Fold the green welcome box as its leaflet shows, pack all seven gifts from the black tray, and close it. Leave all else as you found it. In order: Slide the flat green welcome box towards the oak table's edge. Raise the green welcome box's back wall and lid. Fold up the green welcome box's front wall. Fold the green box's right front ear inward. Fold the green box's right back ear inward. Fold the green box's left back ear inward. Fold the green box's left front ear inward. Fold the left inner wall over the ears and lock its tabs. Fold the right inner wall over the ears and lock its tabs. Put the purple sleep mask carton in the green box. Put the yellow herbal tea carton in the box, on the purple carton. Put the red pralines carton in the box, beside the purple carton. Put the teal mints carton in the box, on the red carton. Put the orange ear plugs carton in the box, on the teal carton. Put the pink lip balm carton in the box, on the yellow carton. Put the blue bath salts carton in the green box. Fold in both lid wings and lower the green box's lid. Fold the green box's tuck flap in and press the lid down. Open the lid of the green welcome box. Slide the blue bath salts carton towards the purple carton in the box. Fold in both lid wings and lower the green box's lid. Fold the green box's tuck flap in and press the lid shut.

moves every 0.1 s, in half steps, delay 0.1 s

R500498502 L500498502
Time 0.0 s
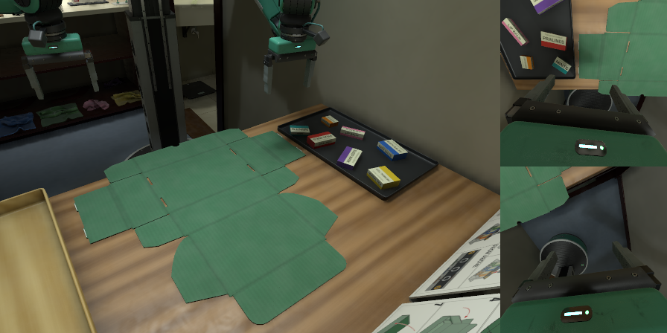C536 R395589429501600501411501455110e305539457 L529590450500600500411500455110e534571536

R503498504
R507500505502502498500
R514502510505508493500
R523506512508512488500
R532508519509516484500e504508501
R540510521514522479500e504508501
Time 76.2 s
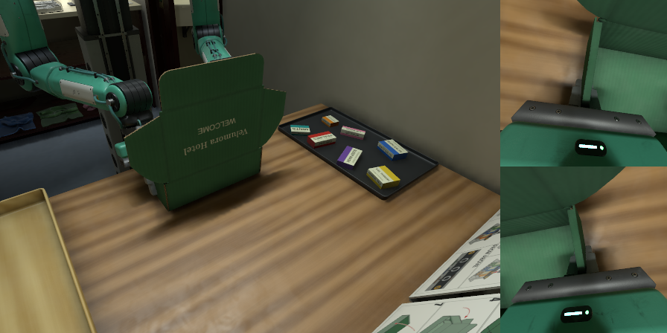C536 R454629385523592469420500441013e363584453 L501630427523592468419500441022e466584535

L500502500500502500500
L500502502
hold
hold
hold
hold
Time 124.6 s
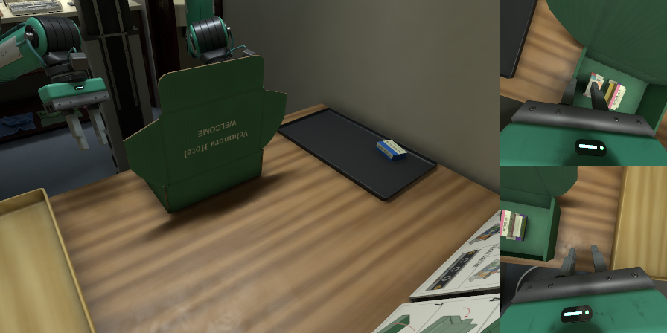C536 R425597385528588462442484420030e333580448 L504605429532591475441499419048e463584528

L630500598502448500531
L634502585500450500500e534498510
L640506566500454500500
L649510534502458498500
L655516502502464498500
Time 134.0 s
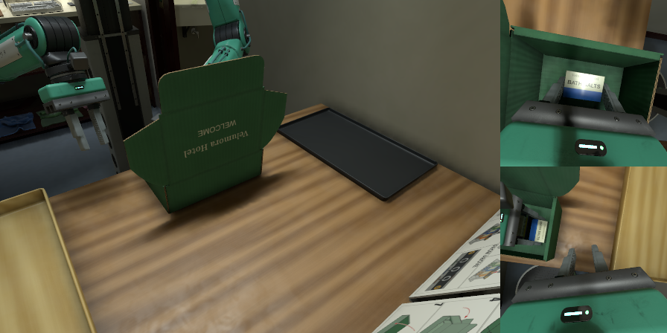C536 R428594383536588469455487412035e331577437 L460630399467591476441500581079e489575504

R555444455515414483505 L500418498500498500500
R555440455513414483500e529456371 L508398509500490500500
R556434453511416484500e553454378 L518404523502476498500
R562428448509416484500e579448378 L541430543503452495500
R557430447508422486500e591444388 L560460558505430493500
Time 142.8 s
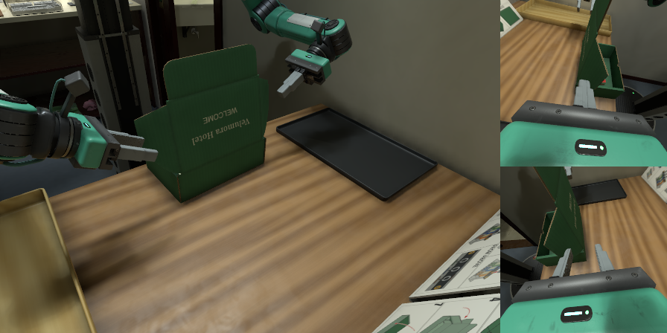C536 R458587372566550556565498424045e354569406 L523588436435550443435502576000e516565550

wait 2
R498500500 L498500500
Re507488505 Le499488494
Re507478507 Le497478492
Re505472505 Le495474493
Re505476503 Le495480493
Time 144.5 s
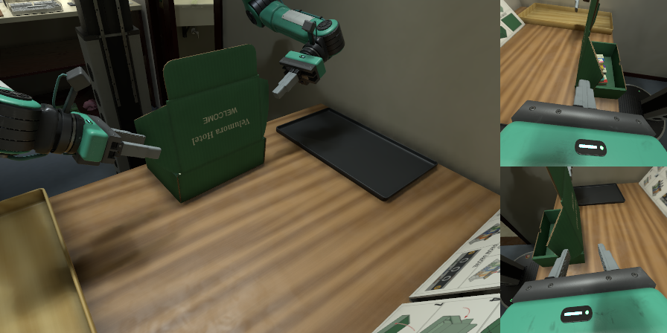C536 R458588378571549550564483425056e350567415 L517589438439550438436516575000e508561556

R531502545 L449502479
R533506547 L450504473
R520504533 L464500482
R507500515
L494496501
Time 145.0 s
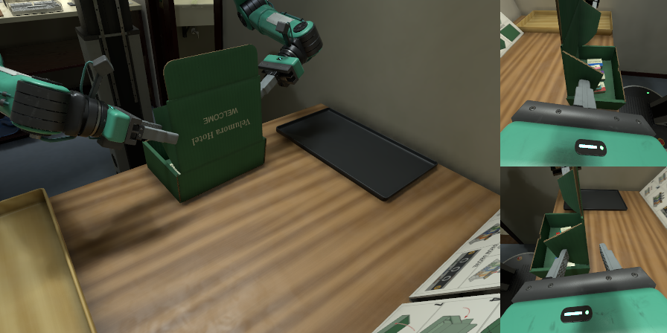C536 R464588387572549549564481425062e352569419 L507590434440550437436519575000e504564555

hold
R500498502
R501498504500500500497
R511500516 L498498498
R527500536500502500481 L495498497500502500500
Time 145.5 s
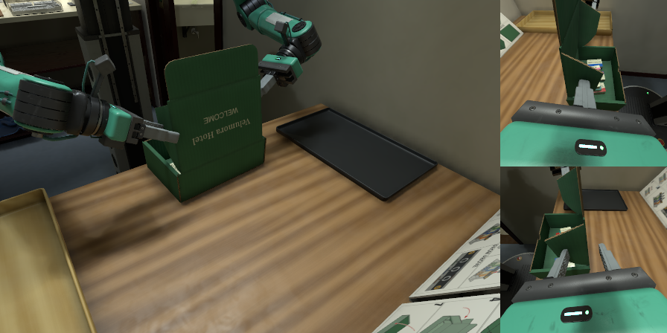C536 R465588388572549549564481425059e353569419 L507590434440550437437519575000e504564555

R536500542 L495498495
R536496532500502500480
R530496519
R522498508500500500478 L498498500
R512496500500496500500
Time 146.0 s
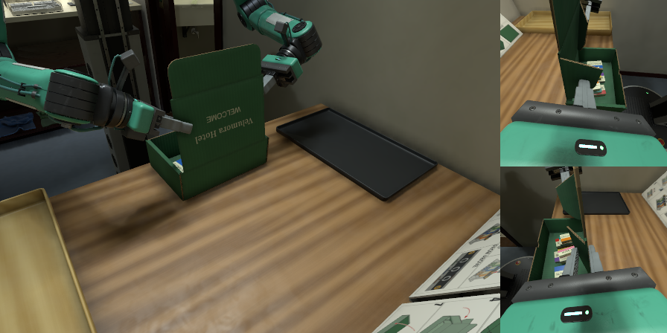C536 R473588395572549548563481425007e357570422 L506590433440550438437519575000e505564554

R504494499498492500500
R500494498498492500500 L491498496
R498494500 L486500490
L484500493
hold
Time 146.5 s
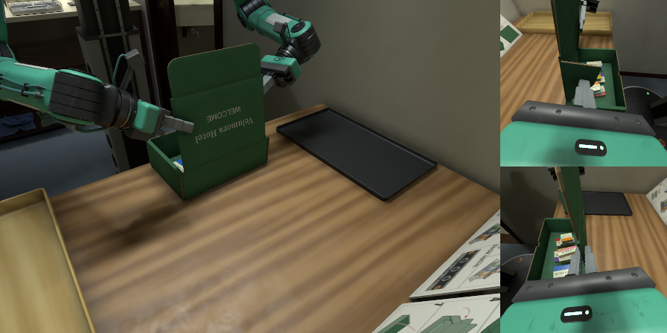C536 R474588394569551551567481428007e359569419 L505590432440549437437519575000e504564553

L494500499
hold
hold
R499502516488500488500 L495508515515496503500
R496506531475500476500 L493518528527490505500
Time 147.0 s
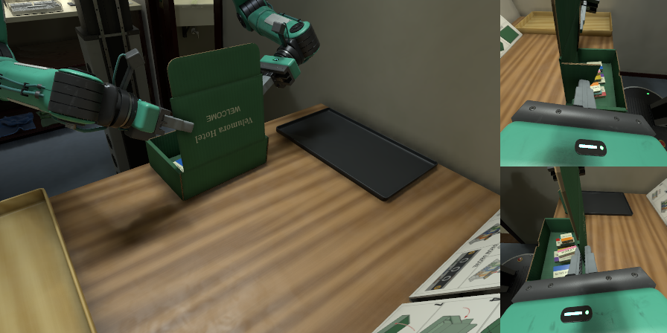C536 R474588395571550550566477429007e358569420 L505590433440551439436515575000e504564554

R487512539470500471500 L487524531523492504500
R480514536468498471500e460518556 L483526528
R479518530469498473500e461514556 L480528522
R480520526469498473500e463510552 L483530517
R480522526469498473500e465506551 L484532515
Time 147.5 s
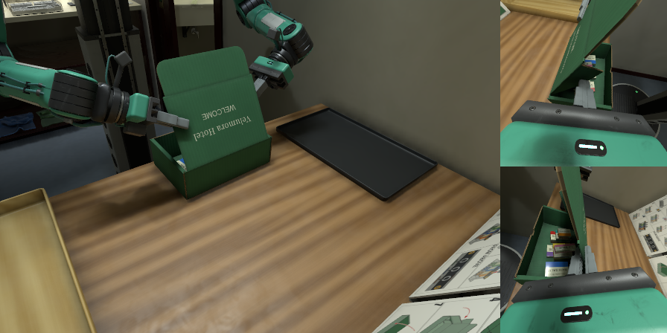C536 R469592402583543536556443440007e347573435 L501597439441556442433507574000e503563559

R480526526467498474500e467506551 L486534513
R482528524467498474500e471504550 L488536512
R484528521469498475500 L495528515499498496540
R490520514481498485500 L520486541496488476540
L543436565493478452540e493460603
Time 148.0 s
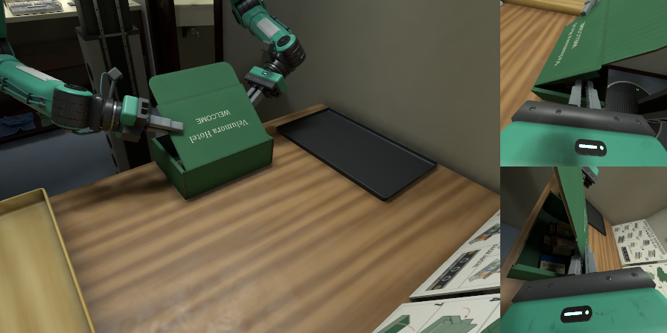C536 R466598407591533526541420457007e340574447 L501602445447559440432512572032e499563565

R496502503 L529400556496476436538e489460596
R496500503498500500500 L505388528503476428500e477484551
L491384508507474426500e466512504
L488386500509472425500e455536468
L464416480513474437500e446560416
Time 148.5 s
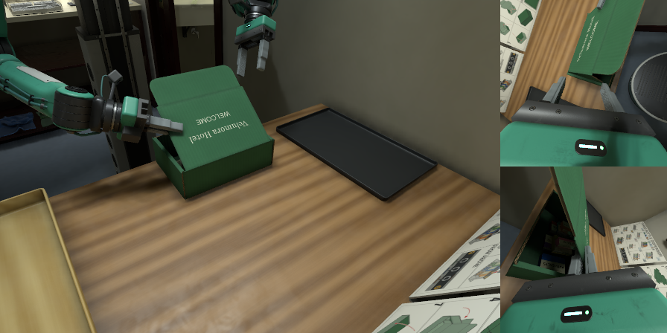C536 R466598408591533526542419458006e340574447 L504578453498576435437550559070e495558578

L430456452519478450500e432576364
L403486428522482463500e424572339
L394496422521486470500e422554341
L394498424514492479500e424534363
L397500425508496488500
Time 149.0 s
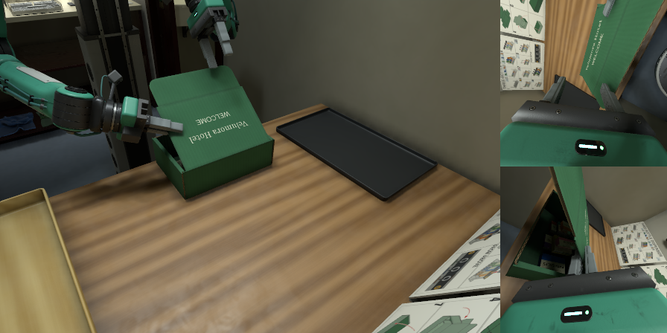C536 R466598407591533526542419458006e340574447 L481570436539578451450563559070e474576540

L418504444
L448510471
L476510492
L492506501
hold
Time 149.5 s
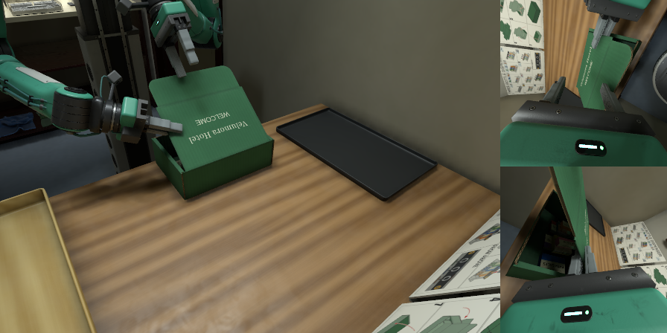C536 R466598407591533526542419458006e340574447 L468572428541578452450563560070e465577531

hold
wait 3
L501498504
hold
hold
L501502506500502500500
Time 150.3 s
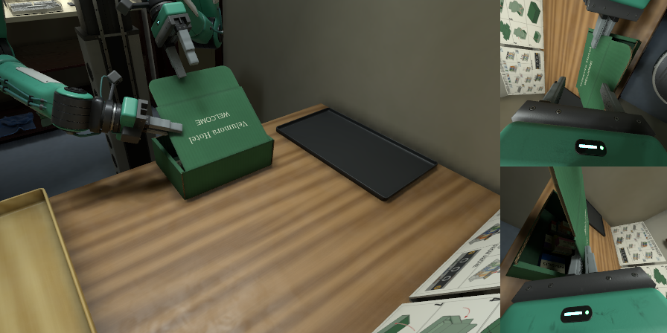C536 R466598407591533526542419458006e340575447 L468572428541578452450563560070e466577531

L509514517500508502500
L513528528500514502500
L507546527503512504500
L498562521507506505500
L501570504507502505500
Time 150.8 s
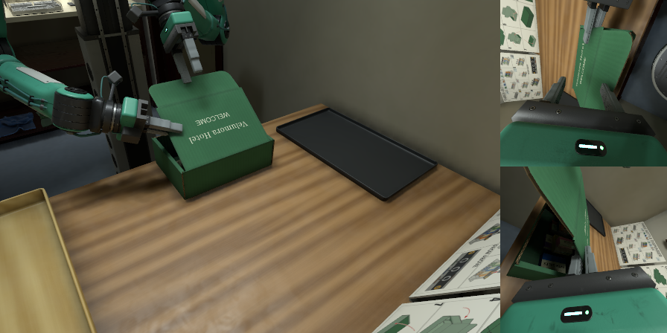C536 R466599407591533526541419459007e340575447 L470580433534580451453560565069e470576541

L508572490507500503500
L518562478
L525548469
L528530464
R497498505500498498500 L526520467500500498492
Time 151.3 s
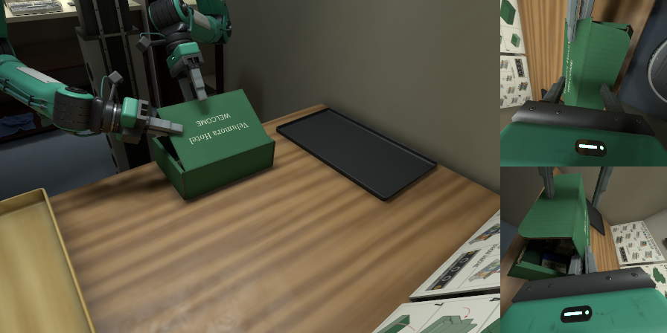C536 R466599407591533525541419458007e340575447 L474594428533583454452556567070e472576540

R494506509493496493500 L515522483
R490514514481496487500 L502526500498500498493
R491518516477496484500 L496528509
R491520516479498486500 L494524511498498498495
R494518511484496489500 L492518512
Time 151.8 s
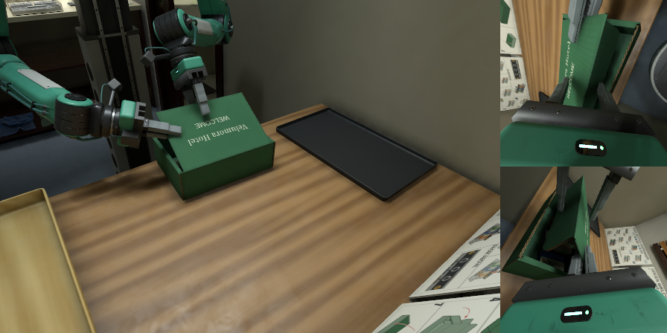C536 R464602408594527521532410470007e339575452 L474601427533583454452556567053e473576541

R494516509486496492500 L492512510498500498500
L495504505
L498500502
hold
hold
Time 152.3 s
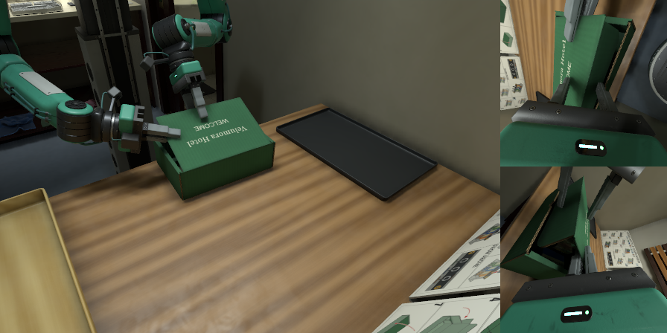C536 R464603409595524520529408475007e339575454 L473603429533582454452557567053e472576543

R495502505502498502515
R486500503505498505500
R461494499512498510500
R436484494517500515500
R421480490526500520500
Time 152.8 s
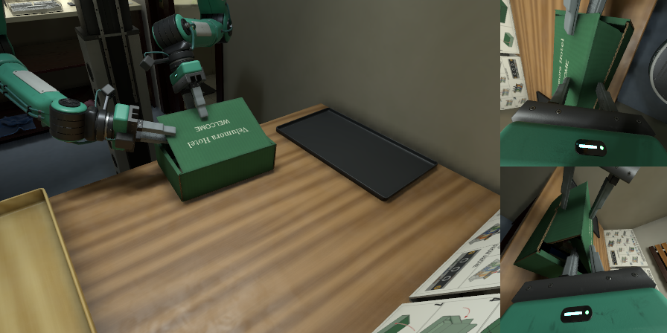C536 R457602409593529523535412468022e332573452 L473603429533582454452557567052e472576543

R419478489533502522518 L496500503502500500510
R430474493539516523500e442478505 L493506516509500506500
R434468496543532525500e443478531 L489512530519500513508
R439464499545540524500e446478540 L486520535524500518500
R439464499547542526500e450478540 L485532529526500520500
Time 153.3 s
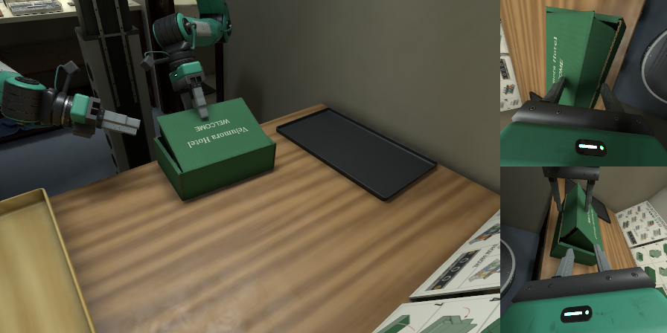C536 R438595406590540518541438433040e316567455 L471606433527589463449546573070e472576543

R439464499547542526500e461480540 L491536516528500519500
R442466496543540525500e468482538 L494536509526500520500
R465480498527524515500 L497522505517500513500
hold
hold
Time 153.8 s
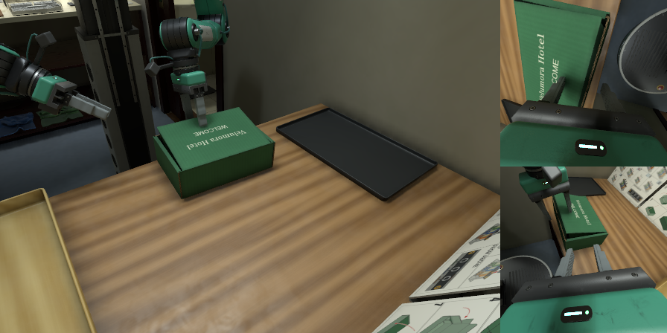C536 R426589406586551509528468410040e309563462 L470610435517596477444528578071e471576538

hold
R502498500 L499520504
hold
R502498500
R504498499
hold
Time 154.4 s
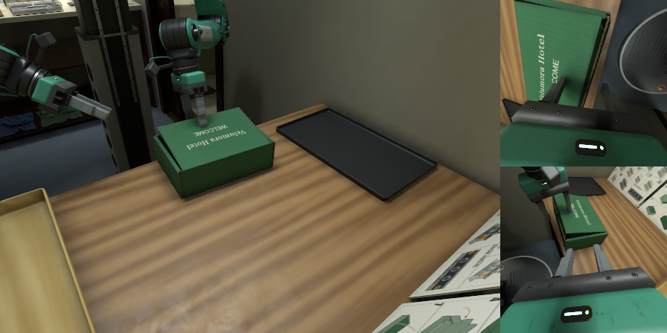C536 R427589406586550509528468410040e310564462 L470610435517596476445529578071e471576538

R502498500
hold
hold
L499488504
R507504503501500504460 L507458507507500505460
R529522515507494529500 L541438515503498508460
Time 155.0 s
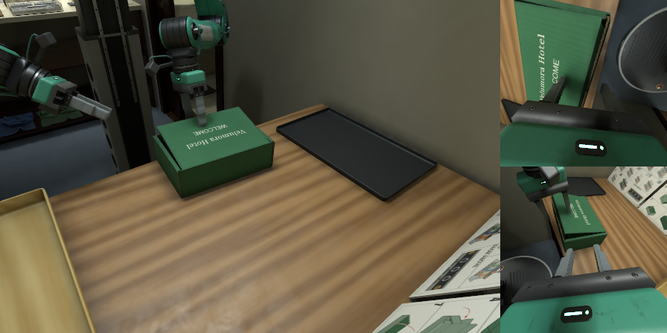C536 R427590406585551509529468410040e310564461 L470606436516596479444527579062e471576537

R552542529514490556500e580538426 L575442531500494512460
R564554529517488570500e615544408 L598464545494484532460
R564556527515488570500e628536409 L603488552489476553500e514492554
R554550518504484552500e606520426 L602500555487476561500e509490551
R543546512493480530500e576510451 L595506552488486557500e521490537
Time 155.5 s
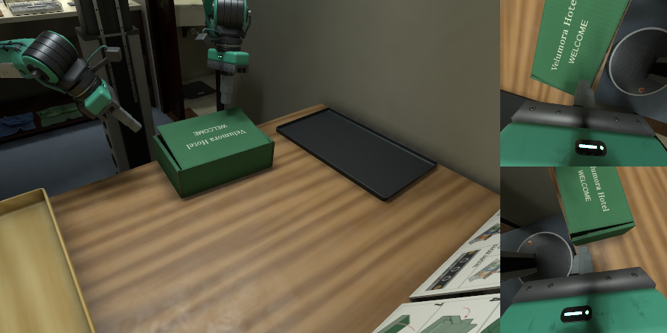C536 R443603412547585524548499412000e335573441 L494599446486595473427509568000e477574546

R528540511494486513500 L579524540489524541500e557484522
R517532513 L558544526490556522500e581480508
R508516509 L525550512494546509500e553486498
L494542501496518503500
R498498502 L484526499
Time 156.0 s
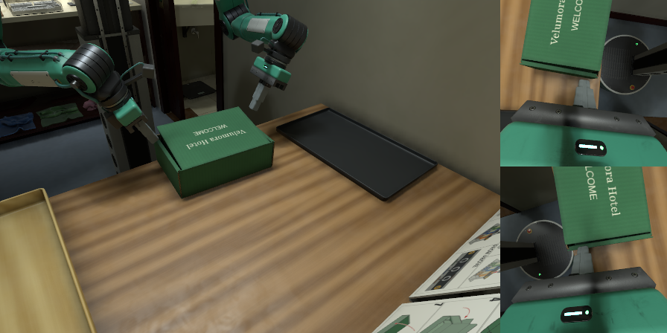C536 R448609414540588525553500415000e342574439 L506609452460588475447500585000e489571549

L490508500
hold
R500500500
hold
hold
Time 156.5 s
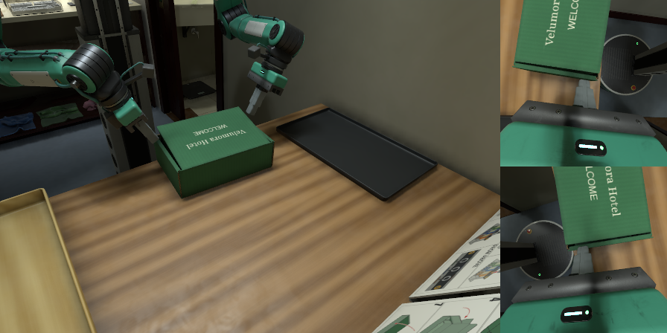C536 R448610414540588525553500415000e342574439 L505610452460588475447500585000e488571549

R496498501
L496498499
R496500501
hold
hold
hold
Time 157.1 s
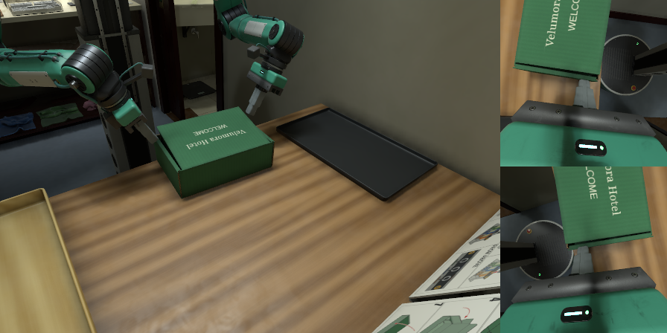C536 R447610414540588525553500415000e341574439 L505610452460588475447500585000e488571549

R505498507 L491498498500502500500
R511496514 L482498493
R513498514 L480500491
R510498510 L484500493
L491498498
hold
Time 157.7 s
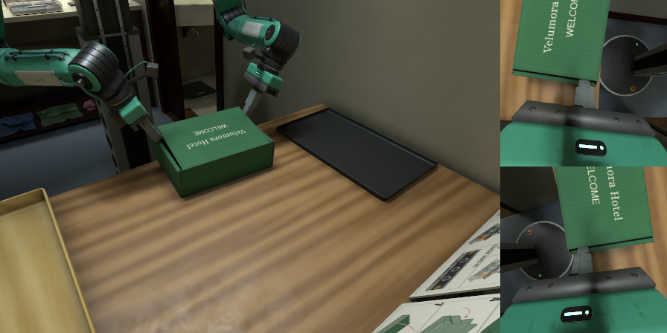C536 R450610416540588525553500415000e343574440 L502610450460588475447500585000e487572548

R500498502
hold
hold
R503496504 L496496499
R505490503 L493490497
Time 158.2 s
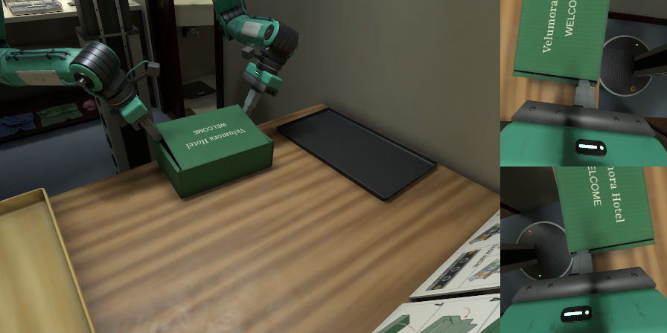C536 R450609416540588525553500415000e343574440 L501610450460588475447500585000e487572548

R505482503 L493482495
R504474501 L497476494
R503468495 L501468496
R505462493 L503462493
R506458491 L506458489e510500478
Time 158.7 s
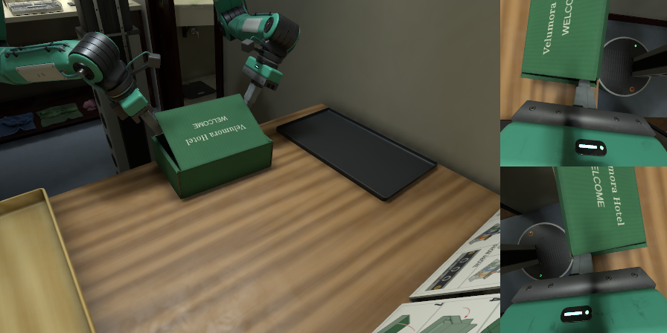C536 R451602415540588525553500415000e345574438 L501603448460588475447500585000e489572546

R508460488 L506460489e509500474
R508464486 L506462487e516498477
R508468486 L506466487e530492484
R506474489 L506474489e535488492
R504480491 L505480493e531488494
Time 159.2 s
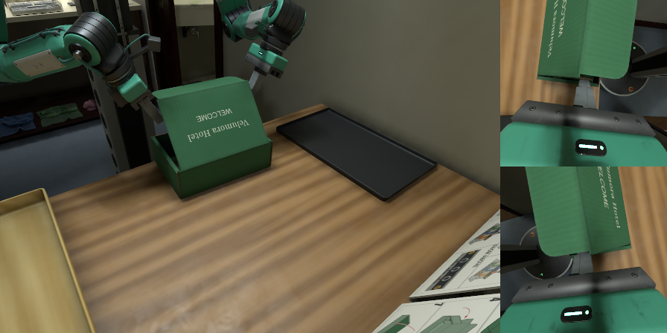C536 R453594412540588525553500415000e350573434 L503594445460588475447500585000e494570542

R501490496 L501490496e518494497
hold
hold
hold
R484496491
R472494481497500496540
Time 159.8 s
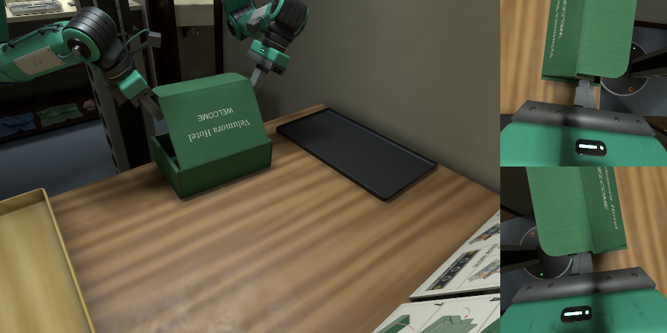C536 R454593411540588525553500415000e349573432 L504593444460588475447500585000e496570542

R482498471491492471540e450498513
R499502464483484442540e430496531
R509504462479482429535e426494538
R509504460476482425500e435492534
R507506460476482425500e454494529
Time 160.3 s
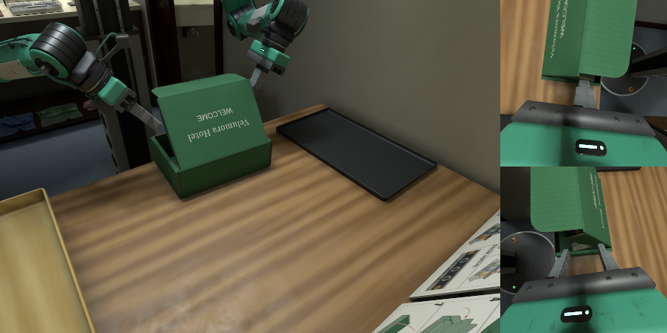C536 R452593403569569521555468423062e334572439 L504593444460588475447500585000e496570542

R508506464477484429500e478498522
R522502488485490454500
R537500514
R540498529 L496498501
R534502530500502500497 L491498498
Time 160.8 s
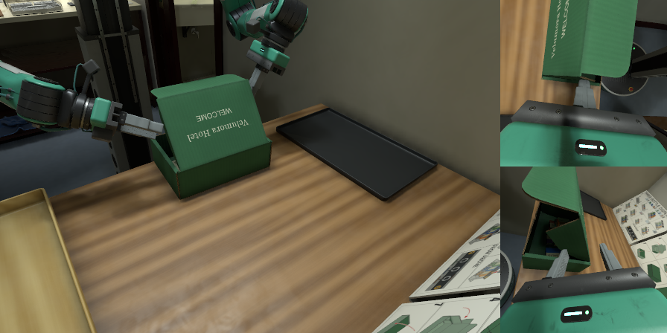C536 R458594399589539522543438434062e334573443 L504593444460588475447500585000e496570542

R529500525 L487498496
R527500524500500500480 L489498494
R528498521
R530496517500500500479
R524494510
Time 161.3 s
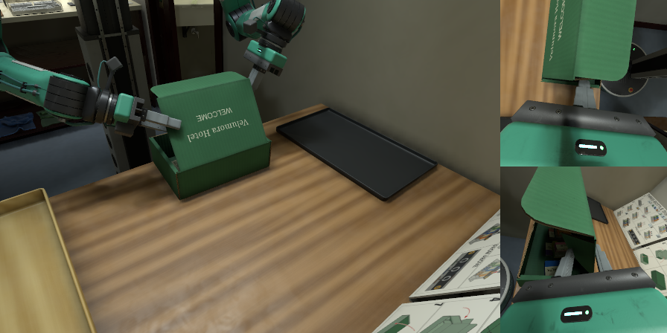C536 R466594405590539521543438434031e340574445 L502593443460588475447500585000e496570541

R515494503500500500479
R506494499498496502500
R500496500497492505500 L496498501
R498496500497494505500
hold
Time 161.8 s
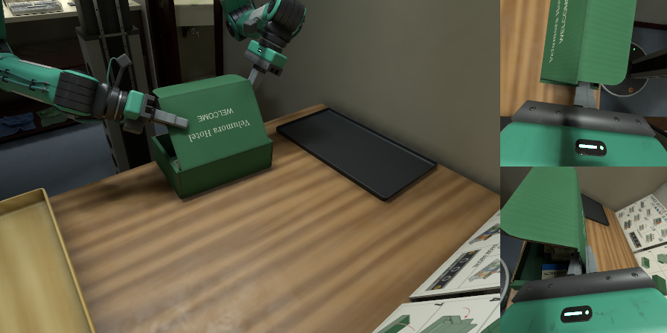C536 R469593405588542523546438436008e342574442 L502593443460588475447500585000e496570541

hold
hold
R498496502500498500500
Re506502501
hold
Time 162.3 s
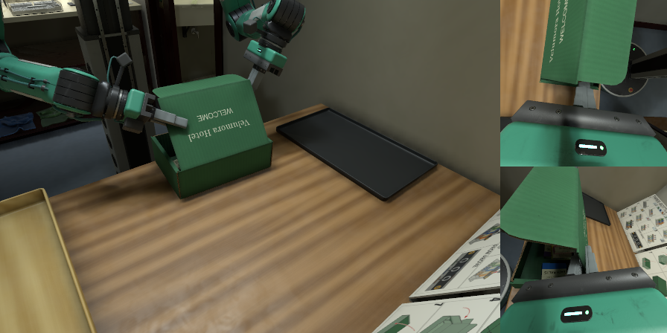C536 R469593405587543524547438437008e342574442 L502593443460588475447500585000e496570541

hold
R502494500504500501500 L515498528500498498500
R505490495511500506500 L530498553499492496500
R511482484523500514500 L519502560499468486500e466500571
R516478475535500522500 L497506549498442476500e421510578
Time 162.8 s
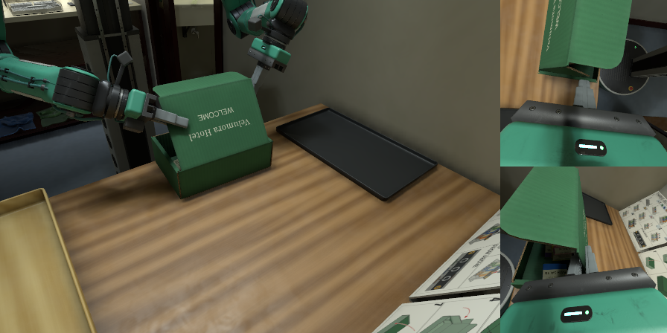C536 R470592404585545528551447432008e345574438 L506593451467590471439503579000e494569551

R518474466539502525500 L479508539497428472500e393514569
R519476462542502527500 L471510528497426474500e378514547
R518482466539502523500 L452516493501426486500e369520496
R517488470532500521500 L433522455502428498500e366524445
R511492480523500514500 L428522430499436508500e379522415
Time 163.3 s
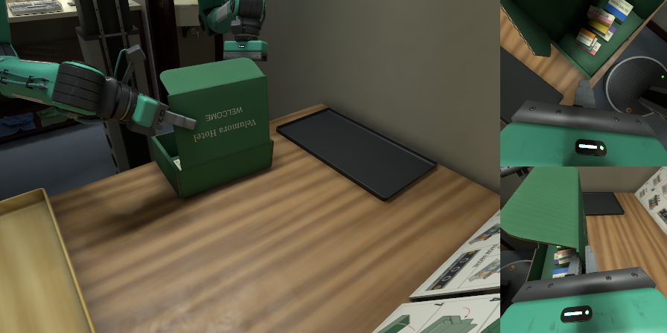C536 R475587396575550543558483420008e356572426 L498597454502592462407516533000e470572560

R504494487513502506500 L437520420499448514500e403514406
R502496498 L442518417497456519500e421506405
R500496502502500500500 L449518420498462521500e433498411
L469510451498478513500e459496444
L489502482499492504500e486498478
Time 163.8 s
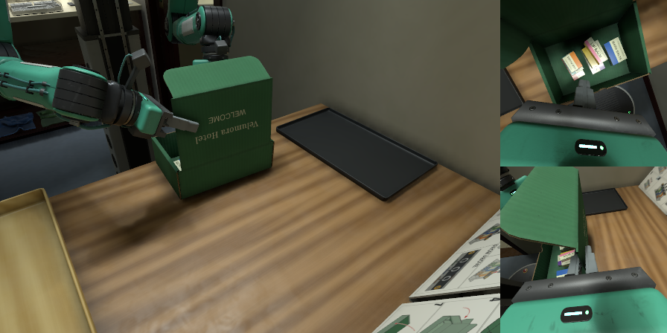C536 R476587393573550548558492419008e361570421 L483602433505593463401501489000e442575535

L498500502
R501496504
hold
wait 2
R501496504 L501500504
hold
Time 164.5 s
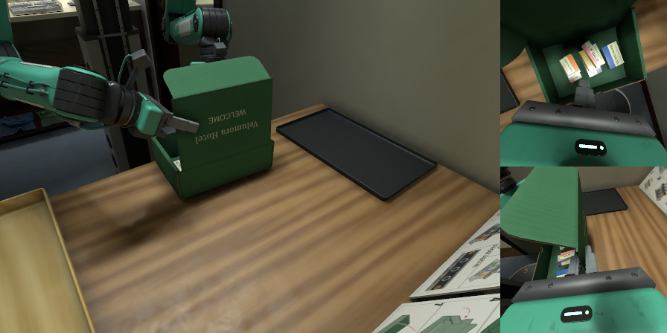C536 R476587393572550548558493419008e361570421 L483603433505593463401501489000e442575535

L501498504
hold
hold
L462516458
L426532416e501502451
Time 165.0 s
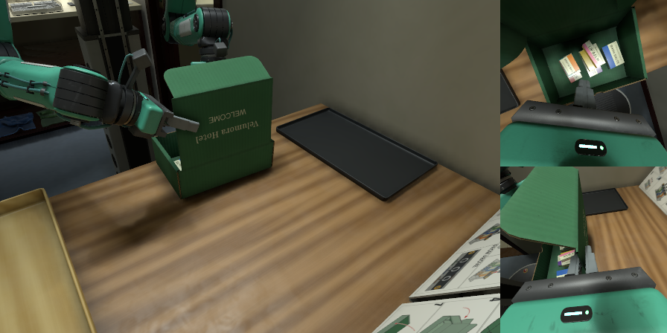C536 R477587394572550548558492419008e361570421 L480604430505593463401501489000e441575533

L411542401e518504446
L422550409e531504448
L444560427e526500455
L466568447e540502464
L484556470e537502481
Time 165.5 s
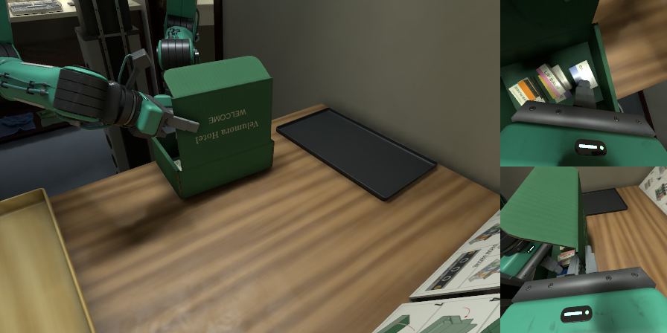C536 R477587394572550548558493419008e361570421 L463619409505593463401501489000e447576521

L496538489
L500522498
L500514500
L500508502
hold
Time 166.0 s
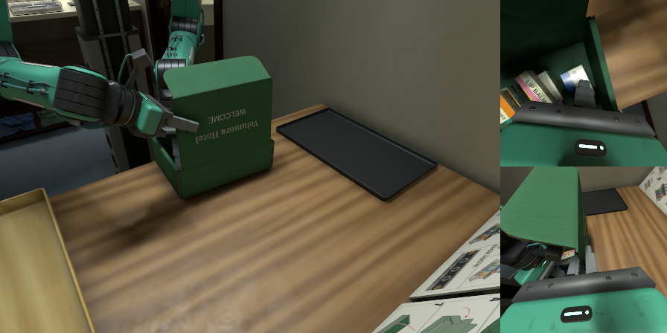C536 R476587394572550548558492419008e361570421 L463625407505593463401501489000e450576520

hold
R500496502 L505502505500502500500
L510502508500504500500
L515502514500508500500
L517502513500510500500
L519502515500510500500
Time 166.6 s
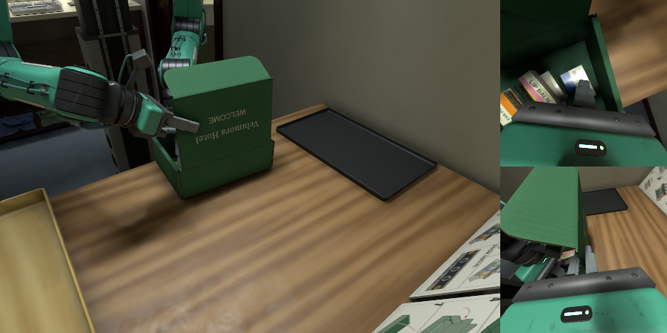C536 R477587394572550548558492419008e361570421 L465625408503593462400500494000e453576521

L519502513500508500500
L517502513500508500500
L514502510
L510502508
hold
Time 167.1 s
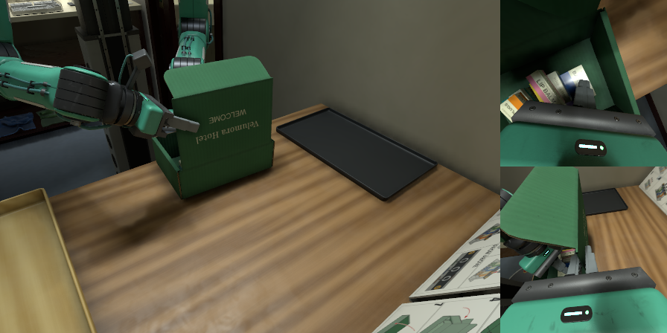C536 R477587394572550548558492419008e361570421 L468625410500592462400500499000e457577523

hold
L501504504502502500500
hold
hold
L497482505
L494456509500498498500
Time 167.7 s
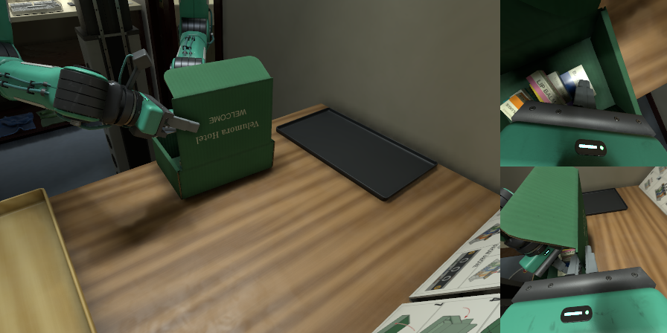C536 R477587394572550548558492419008e361570421 L468625411500593463400500500000e457577523

L489422520500488498500
L495404542500484498500
L523414571502504489500
L557438599502532479500
L585454608499550484500
